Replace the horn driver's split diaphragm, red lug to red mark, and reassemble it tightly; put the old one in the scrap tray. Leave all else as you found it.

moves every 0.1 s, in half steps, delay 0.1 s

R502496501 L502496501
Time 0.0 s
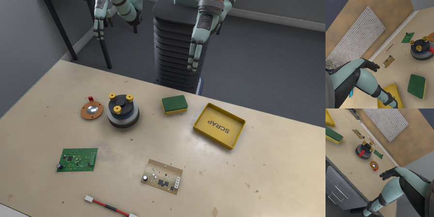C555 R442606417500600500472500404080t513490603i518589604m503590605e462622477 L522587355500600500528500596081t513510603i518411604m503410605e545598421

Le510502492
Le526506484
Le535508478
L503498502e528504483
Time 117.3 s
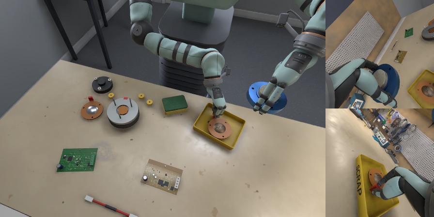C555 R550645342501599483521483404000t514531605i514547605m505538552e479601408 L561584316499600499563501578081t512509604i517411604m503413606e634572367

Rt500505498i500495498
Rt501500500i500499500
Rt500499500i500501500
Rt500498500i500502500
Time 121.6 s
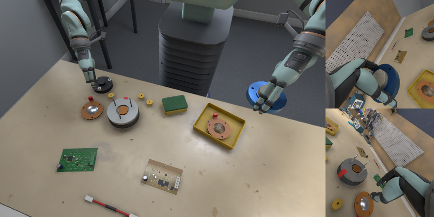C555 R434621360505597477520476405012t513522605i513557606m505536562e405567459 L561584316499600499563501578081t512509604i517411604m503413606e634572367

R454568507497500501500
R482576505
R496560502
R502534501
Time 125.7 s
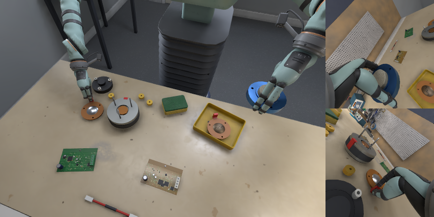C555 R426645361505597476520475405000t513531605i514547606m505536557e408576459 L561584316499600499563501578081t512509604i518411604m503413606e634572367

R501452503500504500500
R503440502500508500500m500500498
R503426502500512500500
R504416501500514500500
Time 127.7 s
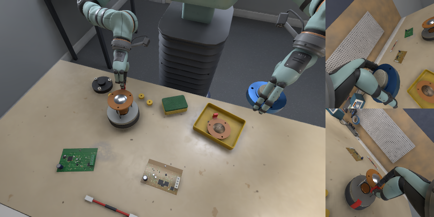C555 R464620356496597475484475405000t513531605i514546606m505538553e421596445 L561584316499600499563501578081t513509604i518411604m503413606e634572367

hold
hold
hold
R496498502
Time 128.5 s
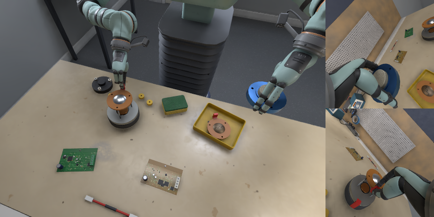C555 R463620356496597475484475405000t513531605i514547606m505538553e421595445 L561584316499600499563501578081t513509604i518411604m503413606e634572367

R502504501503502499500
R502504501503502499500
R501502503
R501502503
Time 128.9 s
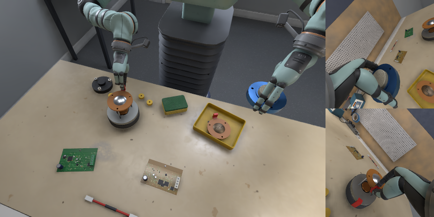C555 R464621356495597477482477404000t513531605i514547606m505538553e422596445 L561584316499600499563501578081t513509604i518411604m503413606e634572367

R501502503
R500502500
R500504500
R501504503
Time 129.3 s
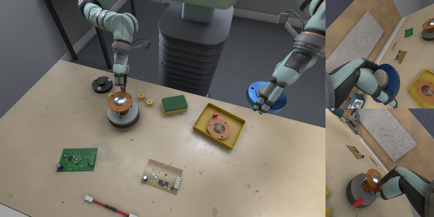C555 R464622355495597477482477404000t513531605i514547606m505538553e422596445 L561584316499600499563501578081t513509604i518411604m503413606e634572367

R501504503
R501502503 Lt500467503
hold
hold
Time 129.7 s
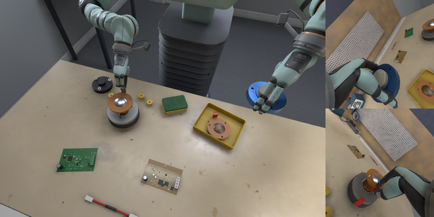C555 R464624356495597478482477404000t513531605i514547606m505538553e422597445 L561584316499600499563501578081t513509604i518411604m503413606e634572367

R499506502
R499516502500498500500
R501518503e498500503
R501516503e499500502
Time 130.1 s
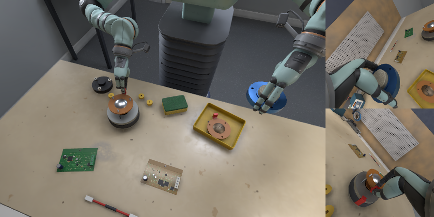C555 R464626356496597478483477404000t513531605i514547606m505538553e423597446 L561584316499600499563501578081t512509604i518411604m503413606e634572367

R501510503
hold
hold
hold
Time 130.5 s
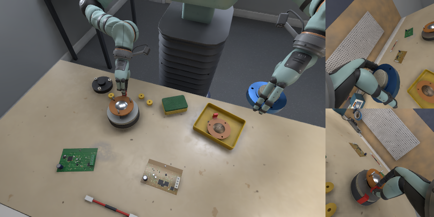C555 R464628356495597478483477404000t513531605i514547606m505538553e423598446 L561584316499600499563501578081t512509604i518411604m503413606e634572367

R499506502t503511496
R499514502
R501518503
R501518503
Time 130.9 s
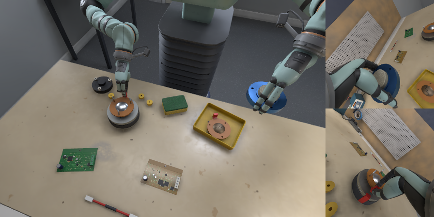C555 R464631356496597478483477404000t514531605i514547606m505538553e423598447 L561584316499600499563501578081t512509604i518411604m503413606e634572367

R501516503
R501512503
hold
hold
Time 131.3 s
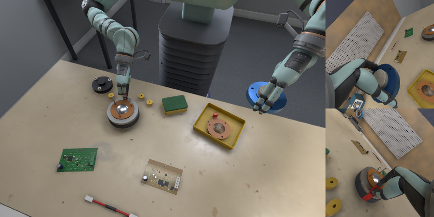C555 R464634356495597478483477404000t514531605i514547606m505538553e424600448 L561584316499600499563501578081t512509604i518411604m503413606e634572367

hold
Rt501505498i501494498 L480502508
Rt500499500i500499500 L457510514e467518485
Ri500501500 L439516519
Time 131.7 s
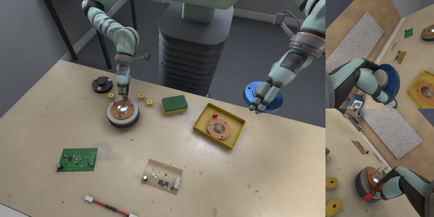C555 R464634356495597478483477404000t513531604i514547606m505538553e424600448 L558585317499600499563501578081t512509604i518411604m503413606e633573366

R499494502t500498500i500501500 L425520522
R499478502i500502500 L421522524
R499458502500498500500t501497500i500503500 L420522525
R501442503502492501500t500492500i499509499m500500502 L420522525e433524481
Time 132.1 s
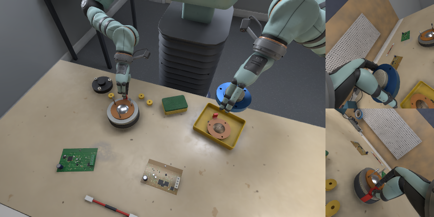C555 R463632356496597478483477404002t513529605i514549606m505538553e424599447 L542590321499600499563501578081t512509604i518411604m503413606e623577361

R494436508503484502500m500499506 L421522524e430524486
R470450526506476502500m500500505 L421522524500502500500e430520489
R446472548509468501500m500500502 L420520525e431518492
R430490561512464501500m500499503 L420520525
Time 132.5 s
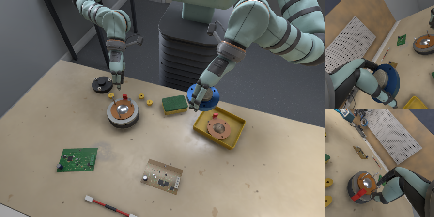C555 R459621359497598481498481402013t513522605i513558605m505537558e417590448 L524596326500600499563501578081t512509604i518411604m503413606e608581358

R422496568512464501500m500499503 L420520525
R421496570511462502500m500500504 L421522524
R425500568512462503500m500500502 L424522523
R433512559513464502500i500499500m500500502 L425522522
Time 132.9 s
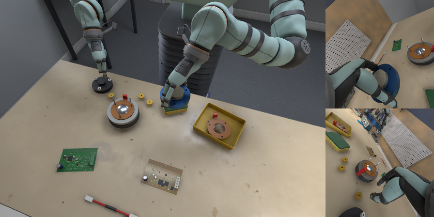C555 R443620374500599489526489404013t513521605i513558605m505536561e405567464 L506602331500600499563501577081t512509604i518411604m503413606e592584357

R444526547512466501500m500500501 L422522522
R465552527509466501500 L422524522
R487572513509466501500 L424522523
R498564503508474503500 L424522523
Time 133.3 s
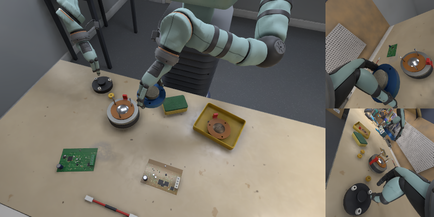C555 R433630382501600496550496413013t513521605i513558605m505536562e403556469 L488608336500600499563501577081t512509604i518411604m503413606e576585359

R503544502505482503500 L422522522
R503522502503490502500 L424522523
L427522523
L439524519
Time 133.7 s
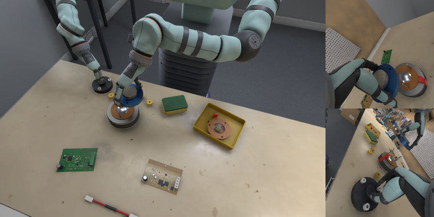C555 R432639383500600500560500420013t513521605i513558605m505536562e404564465 L470614340500600499563500577081t512509604i518411604m503413606e561584364

L455528513
L478530507
L496528502
L503516499
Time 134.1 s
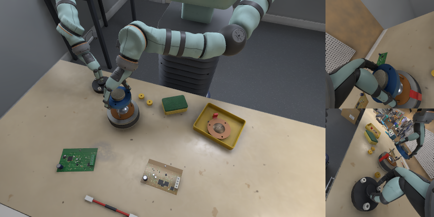C555 R432639383500600500560500420013t513521605i513558605m505536562e404564465 L462621343500600499563501577081t512509604i518411604m503413606e551582369

Lt499467503
R503496502 L503496502
hold
hold
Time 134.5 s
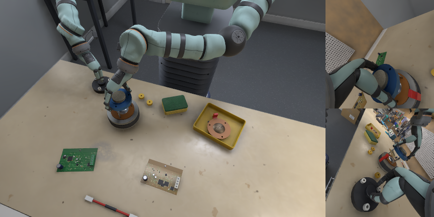C555 R432638383500600500560500420013t513521605i513558605m505536562e404564465 L462622343500600499563501577081t511509604i518411604m503413606e551583370

hold
L504496501
R504496501 L507496500t502467503
hold
hold
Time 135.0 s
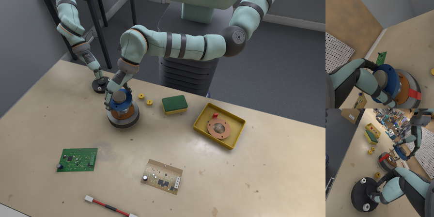C555 R433638383500600500560500420013t513521605i513558605m505536562e404564465 L462623342500600499563501577081t511509604i518411604m503413606e552584370

hold
Rt500499500i500502500m500500501
Rt500493501i500509502m499501510
Rt499481501i500521501m498511528
Rt500473500i503525500m498537540
Rt500475498i503522497m498549533
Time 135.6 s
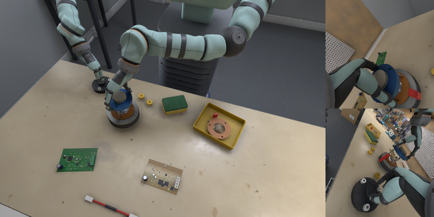C555 R433638383500600500560500420024t513515605i513567607m505537573e404564465 L462622342500600499563501577081t512509604i518411604m503413606e552584370

Ri505513497m500539516
Rm501523502
Rt500497499m501511499
hold
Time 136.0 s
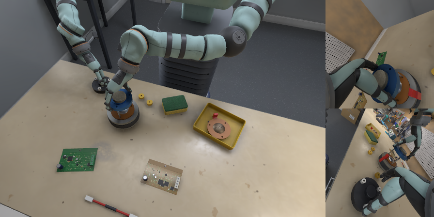C555 R433638383500600500560500420080t513491604i517588604m503583606e404564465 L462622342500600499563501577081t512509604i518411604m503413606e552584370

Rt500503501i500492501m500495500
Rt500509501i500487501m500487500 L502498501501500498500
Rt500514501i500484501 L501500503
Rt500513500i500486500m500488500
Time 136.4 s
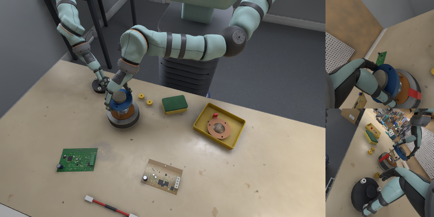C555 R433638383500600500560500420077t513493604i518582605m504583605e404564465 L462623342500600499563500577081t512509604i518411604m503413606e551583370

Rt500510500i500487500m500488500 L503498502
Rt500511500i500494500m500488500 L503502502t503467503
Rt500506500i500495500m500495500 L502504501
Rt500504500m500496500 L502506501
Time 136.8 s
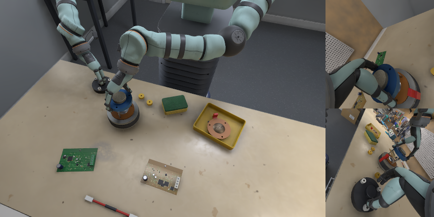C555 R433638383500600500560500420047t513507605i518566605m504568605e404564465 L462624343500600500563500577081t512509604i518411604m503413606e551584370

Rt500504500 L503506502
Rt500504500 L503504502
Rt500503500i500498500
Rt500506499i500495499m500497499
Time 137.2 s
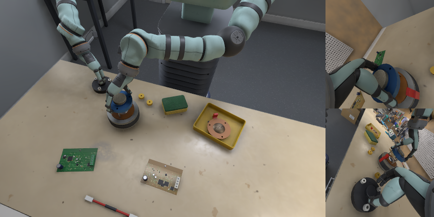C555 R433638383500600500560500420038t513513605i518564605m504564605e404564465 L462626343500600499563500577081t513509604i518411604m503413606e551584371

Rt500502500i500499500m500499500 Lt500467503
Rt500501500i500501500m499500500
Rt500498501 L502504501
Rt500499500m500501500 L503512499
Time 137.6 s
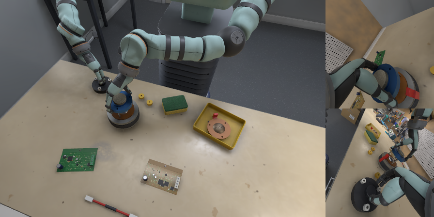C555 R433638383500600500560500420034t513516604i518562605m503563605e404564465 L462626343500600500563500577081t513509604i518411604m503413606e551584371

L504514501
L503514502
L503516502
L503516502499500502500
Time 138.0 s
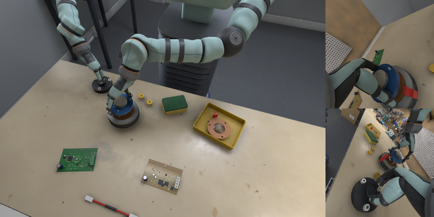C555 R433638383500600500560500420035t513515604i518563605m504564605e404564465 L462630343500600500563500577081t513509604i518411604m503413606e551585371

L502514501
L503512499
L504512501
L503512502500502500500
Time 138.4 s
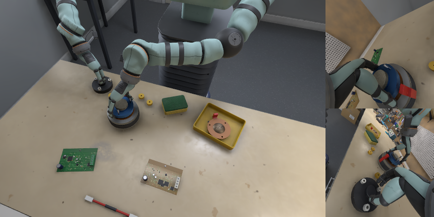C555 R433638383500600500560500420035t513515604i518563605m504564605e404564465 L462634342500600499563501577081t513509604i518411604m503413606e551587372

L502506501
hold
Lt499467503
hold
R503500499 Lt499477503i499515503m501509500
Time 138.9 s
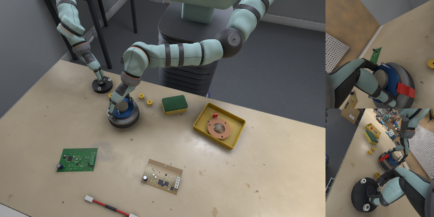C555 R433638383500600500560500420035t513515604i518563605m504564605e404564465 L462636342500600499564501577081t513509604i518411604m503413606e551587373

R502512501 Lt500493501i500504501m500503500
R503522502 Lt500501500i500499500m500499500
R503522502 Lt500501500i500498499m500498500
R502518501 L503492502t500501500i500498499m500498500
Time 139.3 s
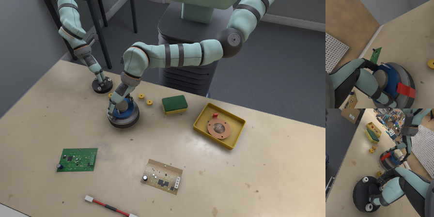C555 R433642383500600500560500420035t513515604i518563605m504564605e405567465 L462636342500600499564501577081t513511603i518410604m503413606e551587373

R503510502 L503474502t500501499i500498498m500497499
L503456502t500504497i500495497m500494497e499482487
L503446502i500496498m500494497
L502440501
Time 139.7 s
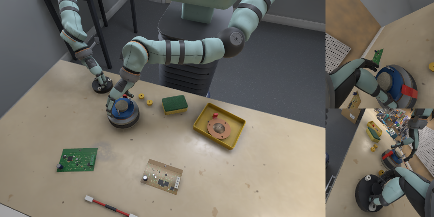C555 R433644383500600500560500420035t513515604i518563605m504564605e405569464 L462630342500600499564501577081t513515601i518407601m503408604e552586371

R502496501 L502438501
L502442501m500499499
L503466502
L503488502
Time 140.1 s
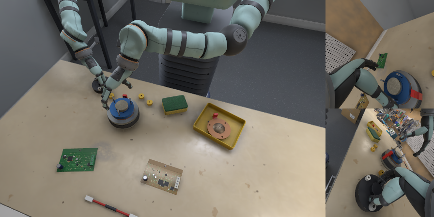C555 R433644383500600500560500420035t513515604i518563605m504564605e405569464 L462618342500600499564501577081t513516601i518405601m503405602e552582369

hold
hold
Rt500504500i500498500m500497500 L531474494
Rt500509500i500492500m500492500 L561454488
Rt500502500i500498500m500499500 L586460481
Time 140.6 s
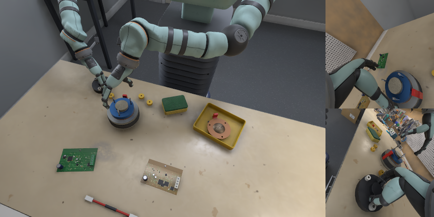C555 R433645383500600500560500420035t513516604i518563605m504563605e405569464 L464616342500600499564501577081t513516600i518405601m503405602e554582368

Rt501507499i500496500m500499500 L601472476e585514468
Rt501515496i499492498m500498499 L608478476500498500500
Rt502520494i499488497m500495498 L608480476
L608478476
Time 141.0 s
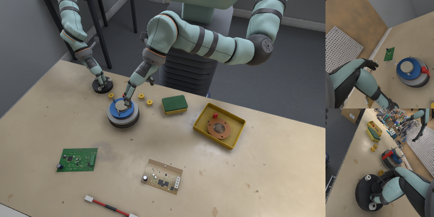C555 R433644383500600500560500420027t513521604i518560605m504560605e405569464 L484609337499600499564502577081t513516600i518405601m503405602e572586361

Rt502518494i500485496m500493498 L608478476
R502494501t502518495 L608480476
R502492501 L608480476
R502488501m500494499 L605480477
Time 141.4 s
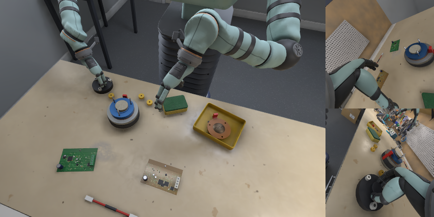C555 R433644383500600500560500420025t512522604i518560605m503559604e405569465 L507605332499600499563502577081t513516600i518405601m503405602e593587359

R502488501 L598482480
R502490501 L576484484
L551488489
R502494501 L525494495
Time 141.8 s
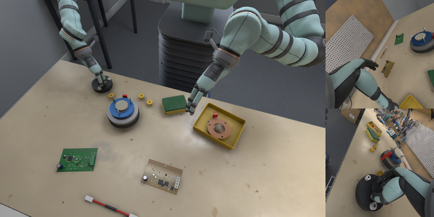C555 R433643383500600500560500420025t512521604i519559605m503558605e405568465 L527602327499600499563501577081t513516600i518405601m503405602e610585361

hold
hold
L503496502
R503494502
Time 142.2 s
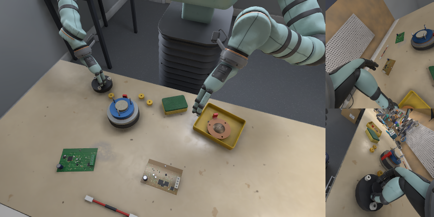C555 R432643383500600500560500420025t512521604i519559605m503558605e405567465 L530601326500600499563501577081t513516600i518405601m503405602e613584361

R503480502
R502460501
R502436501500502500500
R503418499
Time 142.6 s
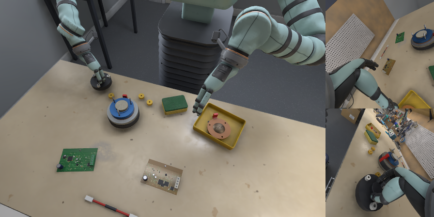C555 R433637383500600500560500420025t512521604i519559605m503558605e405565465 L530601326500600499563501577081t513516600i518405601m503405602e613584361

R505410496500502500500
R510412492500502500500
R522426474500502500500
R537446453
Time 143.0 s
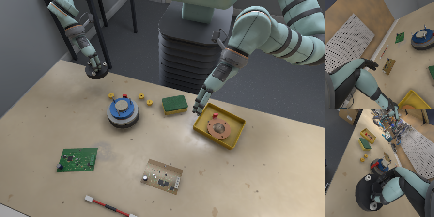C555 R434619381500600500558500419025t512521604i519559605m503558605e403553467 L530601326500600499563501577081t513516600i518405601m503405602e613584361

R547468438500502500500
R552486431
R554494428498502499500
R554496428
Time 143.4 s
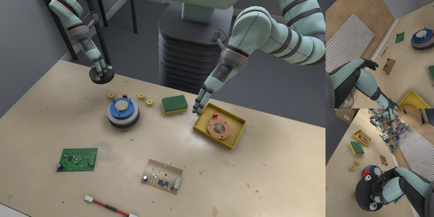C555 R444614367500600501557501418025t512521604i519559605m503558605e404558454 L530601326500600499563501577081t513516600i518405601m503405602e613584361

R554496431
R554496431499502502500
R554496431499504502500
R551498436
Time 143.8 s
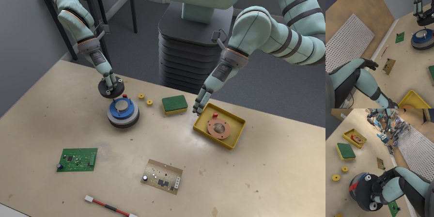C555 R455614351500600501556501417025t512521604i519559605m503558605e409564437 L530601326500600499563501577081t513516600i518405601m503405602e613584361

R535510456498502499500
R518520481
R506514495t503519494i498486496m501495498
hold
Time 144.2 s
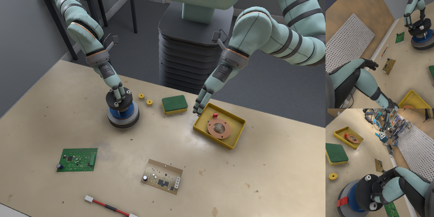C555 R462617342500600501555500416025t512521604i519559605m503558605e415568426 L531601326500600499563501577081t513516600i518405601m503405602e613584361

R501498503
hold
hold
R501496503
hold
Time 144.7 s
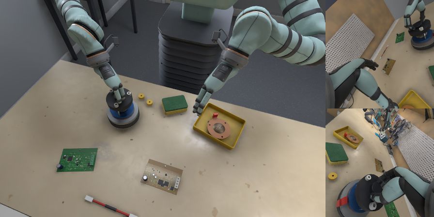C555 R462617342500600500555500416025t513521604i518559605m504558605e415569426 L531601326500600499563501577081t513516600i518405601m503405602e613584361

R499496504
hold
hold
hold
R501498503499496502500
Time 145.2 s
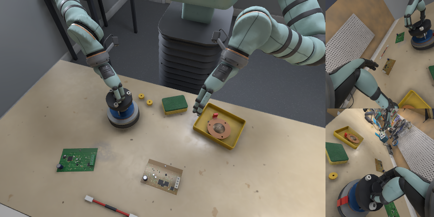C555 R462617342500600500555500416025t513521604i518559605m504558605e415569426 L531601326500600499563501577081t513516600i518405601m503405602e613584361

R501500503497494501500
R502500501
R502500501500498500500
R501502503
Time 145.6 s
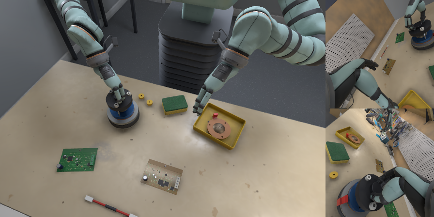C555 R462618342500600499557499418025t513521604i518559605m504558605e415570427 L531601326500600499563501577081t513516600i518405601m503405602e613584361

R501504503
R502508501
R502508501
hold
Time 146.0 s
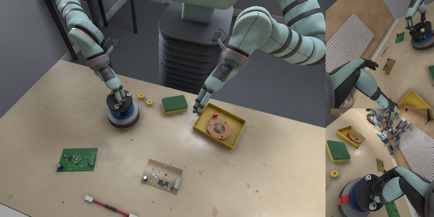C555 R461620342500600499557500418025t513521604i518559605m504558605e415571427 L531601326500600499563501577081t513516600i518405601m503405602e613584361

hold
hold
R502504504
R502512504
R503512502499498502500
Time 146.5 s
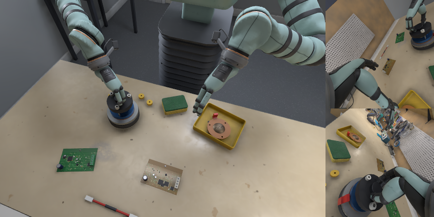C555 R462621343500600499558499418025t513521604i518559605m504558605e416571427 L531601326500600499563501577081t513516600i518405601m503405602e613584361

R502510501
R501510503
R501510503
R502510501t501519494
